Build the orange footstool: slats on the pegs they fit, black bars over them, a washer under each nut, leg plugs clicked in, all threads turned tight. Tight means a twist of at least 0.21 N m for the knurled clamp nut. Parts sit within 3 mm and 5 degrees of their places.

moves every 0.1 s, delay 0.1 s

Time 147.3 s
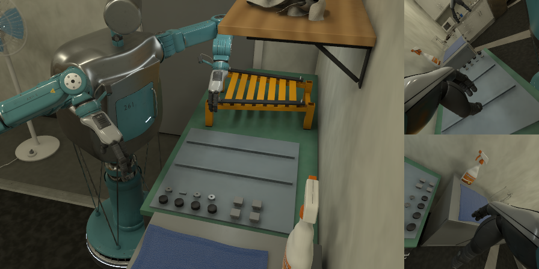C534 R439645440500600500568500427096t515488623i521606624m504606625e356619437 L509670545500600501514499599027t515474624i524432625m506433625e526620637

L490513446499499500500e521497440
L490513447499499500500
L489513447499498500500
L490514447
L490514447
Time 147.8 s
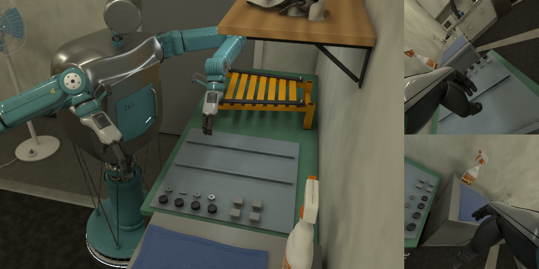C534 R440645440500600500568500427096t515488623i521606624m504606625e356619437 L503677517499600501512499599027t515474624i524432625m506433625e533621604

L490514447499499499500e495506444
L490514447
L490513447499498499500
L490514448
L492514449
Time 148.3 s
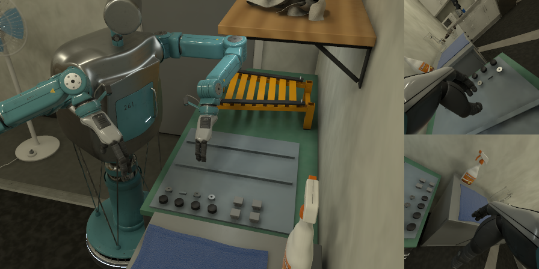C534 R440645440500600500568500427096t515488623i521606624m504606625e355619438 L497684488500600500510500599027t515474624i524432625m506433625e528625575

L493516456499499500500e481511461
L494519465
L497522478
L500523490
L502518497
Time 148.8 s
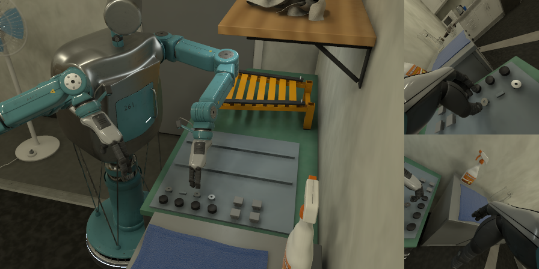C534 R439645440500600500568500427096t515488623i521606624m504606625e356619437 L493694470499600500509500600027t515474624i524432625m506433625e520632561

L502512499
L501507500
L501504500
L501502500
hold
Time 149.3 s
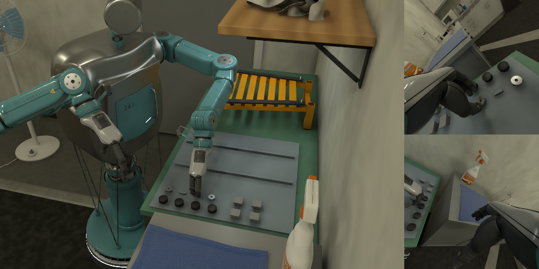C534 R440645440500600500568500427096t515488623i521606624m504606625e355619437 L493698469500600500509500600027t515474624i524432625m506433625e519635560

L500501500
hold
hold
hold
L500506501
L499511501
